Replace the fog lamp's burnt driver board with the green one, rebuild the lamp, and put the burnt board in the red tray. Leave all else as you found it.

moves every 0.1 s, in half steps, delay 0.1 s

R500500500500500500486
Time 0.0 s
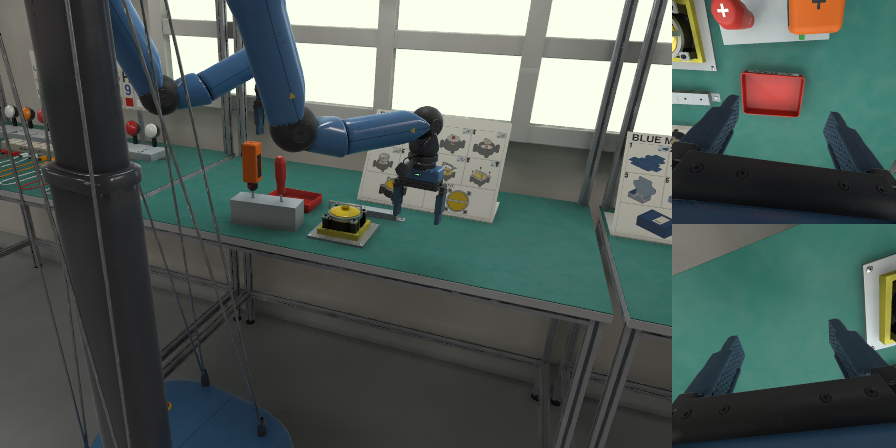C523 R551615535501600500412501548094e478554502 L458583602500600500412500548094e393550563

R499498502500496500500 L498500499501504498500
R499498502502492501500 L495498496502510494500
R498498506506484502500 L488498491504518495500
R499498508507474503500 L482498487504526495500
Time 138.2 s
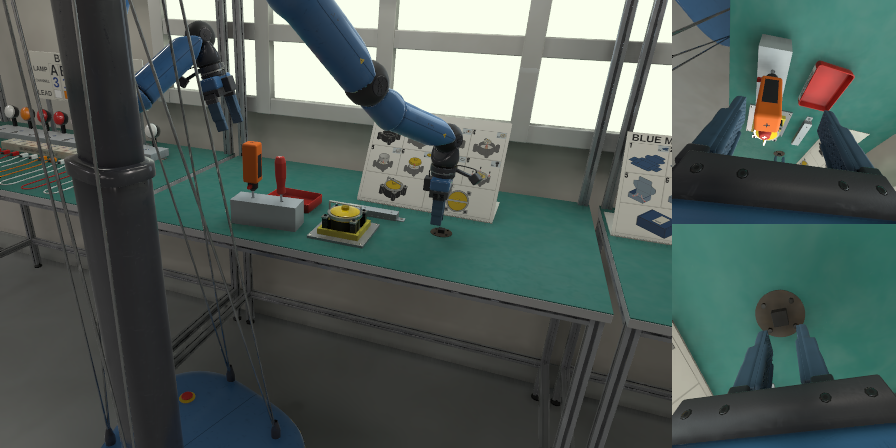C523 R573631569500600501468501405028e515535528 L430574589529596497527495596080e363557542

R513500496
hold
hold
hold
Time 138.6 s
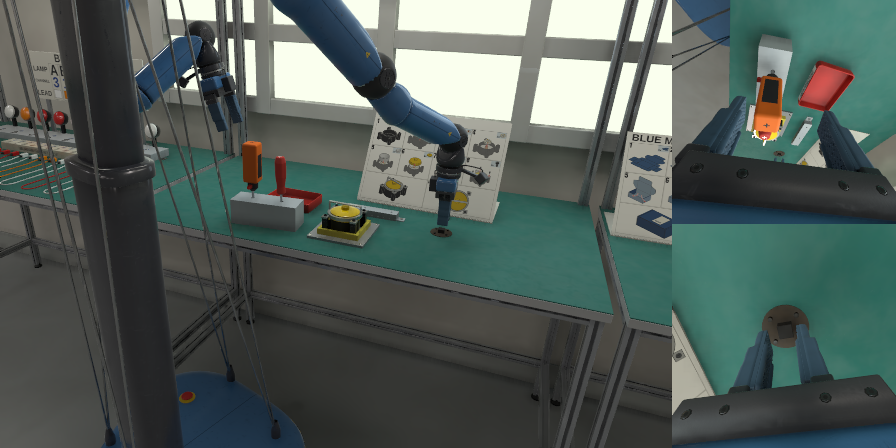C523 R576631568502600501469502405028e519531529 L430574589529596497527495596080e363557542

R500514502505502495500
R500526502508502491500
R502528500508500489500
R504520501506500491500
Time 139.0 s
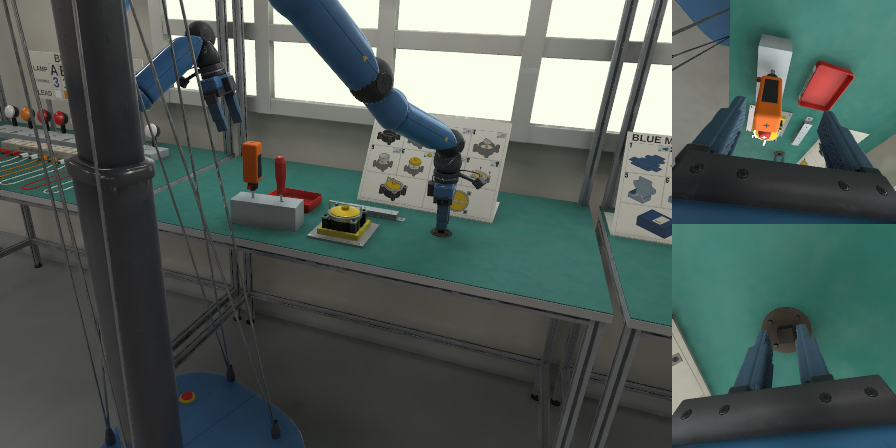C523 R576635568506600505468506405028e517533527 L430574589529596497527495596080e363557542

R500512500503500494500
hold
R500500500
R500498500500500500472
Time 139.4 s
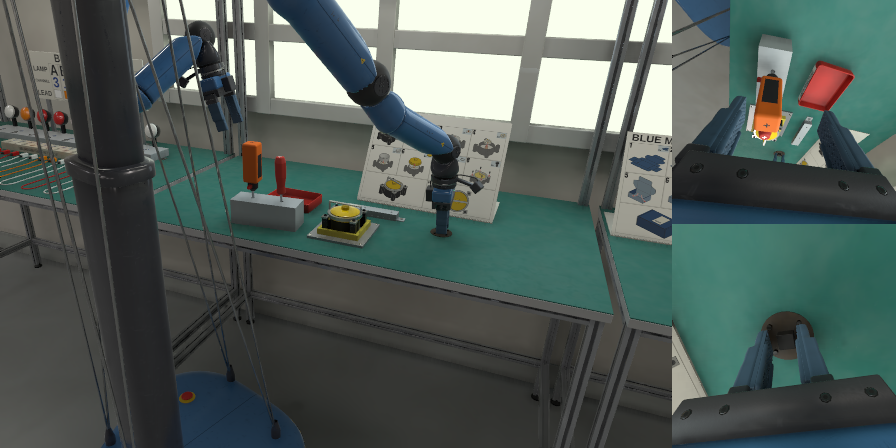C523 R576637568510599507468509406028e516535527 L430574589529596497527495596080e363557542

R500500500
hold
hold
hold
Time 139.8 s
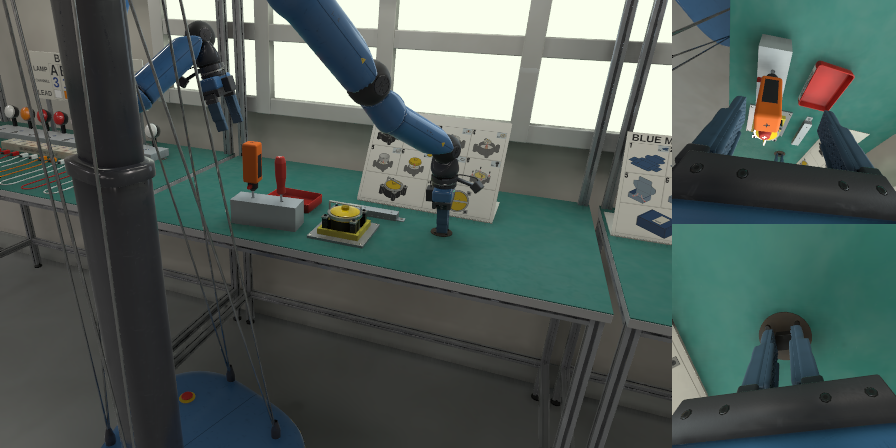C523 R576637568510599507468509406017e516534527 L430574589529596497527495596080e363557542

hold
R500496500
R500488502
R493470503
R487452506
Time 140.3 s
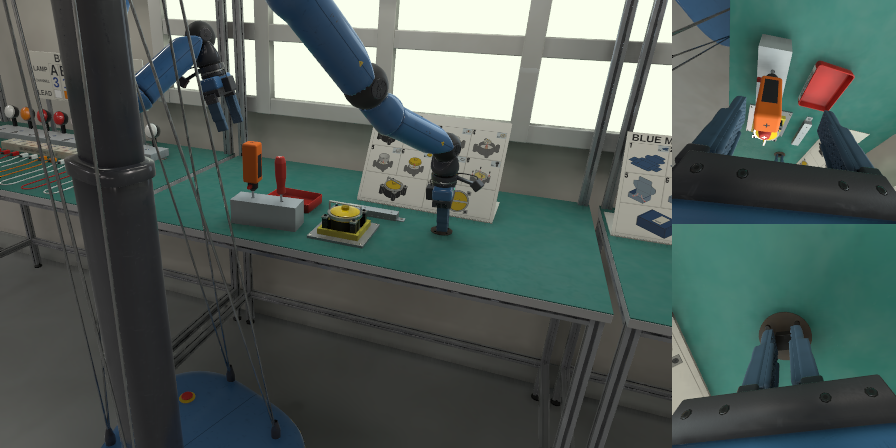C523 R576636569510599507468509406017e514536526 L430574589529596497527495596080e363557542

R463450513
R433458528
R413476536
R404490540
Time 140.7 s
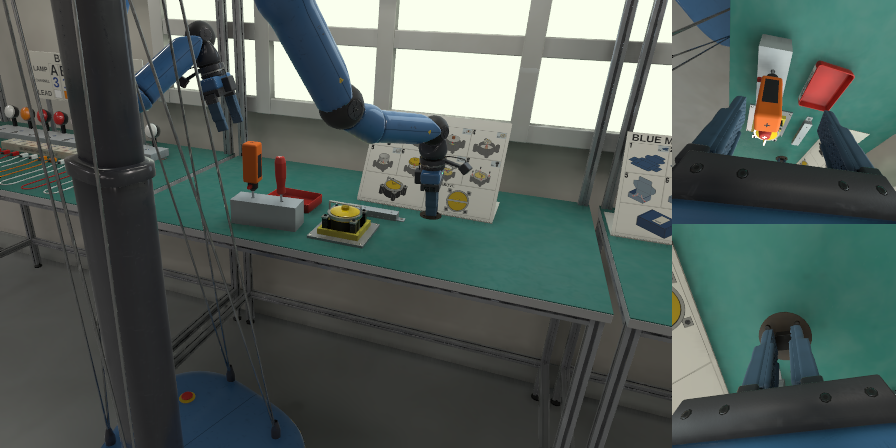C523 R566626573510599507468510406017e502546521 L430574589529596497527495596080e363557542

R402498542
R402500542
R402502542
R403500540
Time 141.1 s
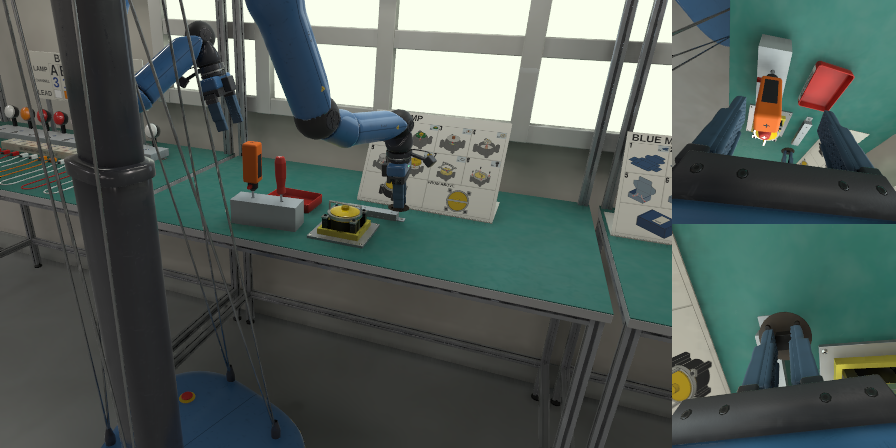C523 R547625582510599506468509406017e489552519 L430574589529596497527495596080e363557542

R403500540
R402500542
R404500542
R404498540
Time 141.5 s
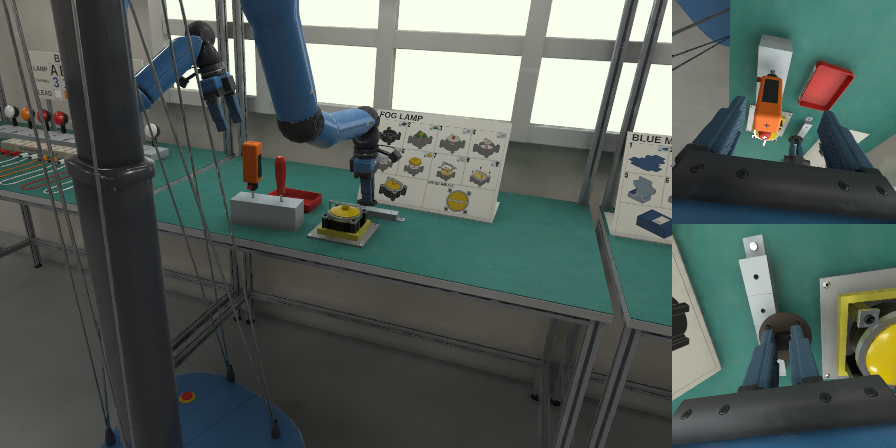C523 R525625591510599507468510406017e480554519 L430574589529596497527495596080e363557542

R404498540
R404500540
R403500540
R402498542
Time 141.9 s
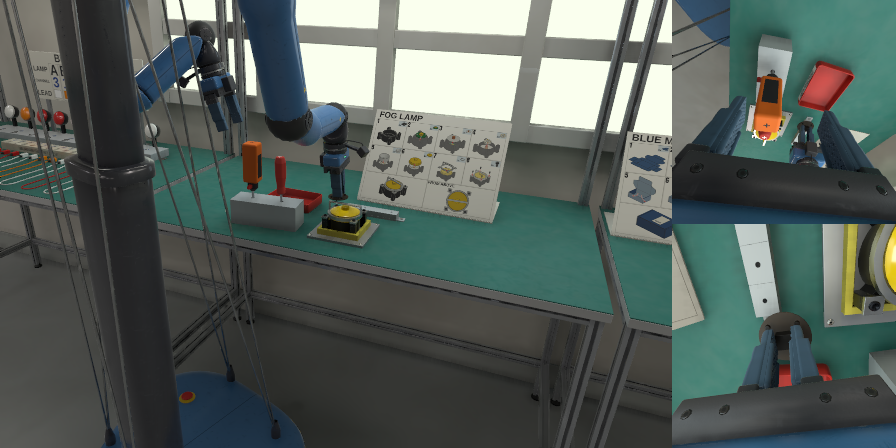C523 R502625602510599507468510406017e474554522 L430574589529596497527495596080e363557542

R406498541
R409500539
R424500532
R449498521
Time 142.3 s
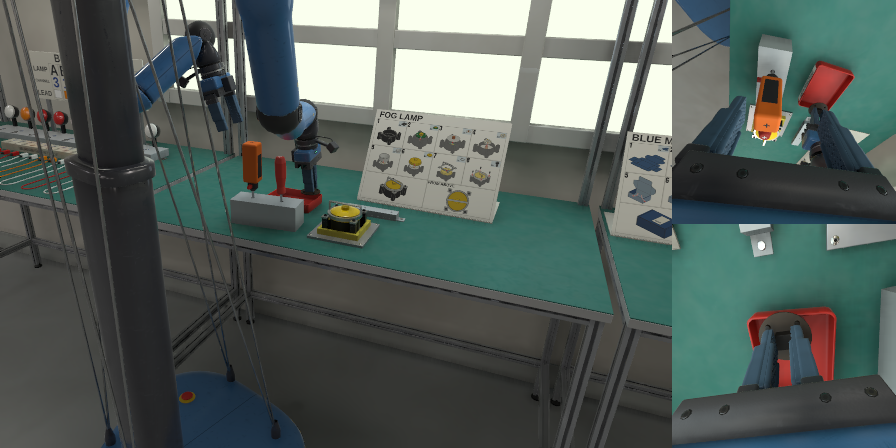C523 R481625611510599507468510406017e468552528 L430574589529596497527495596080e363557542

R473498511
R491500504
hold
hold
